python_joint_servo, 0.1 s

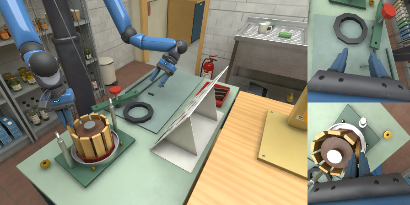R joints -3 25 83 0 -103 -160, 604 -191 975, 10 0 -100, -30 -95 -3, 9. L joints 28 19 75 40 -113 82, 489 283 931, -3 -69 -73, -98 -12 15, 55. Torso joints 781. Base. Camera 1174 -204 1420, -66 45 -60, 57 82 -1
right.servo_j([-0.048, 0.442, 1.449, 0.000, -1.791, -2.792])
right.gripper.move(0.009)
left.servo_j([0.489, 0.324, 1.302, 0.697, -1.966, 1.428])
left.gripper.move(0.055)
torso.move(0.781)
base.move(0.000, 0.000, 0.000)

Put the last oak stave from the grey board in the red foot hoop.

right.servo_j([-0.045, 0.444, 1.438, 0.008, -1.785, -2.792])
right.gripper.move(0.006)
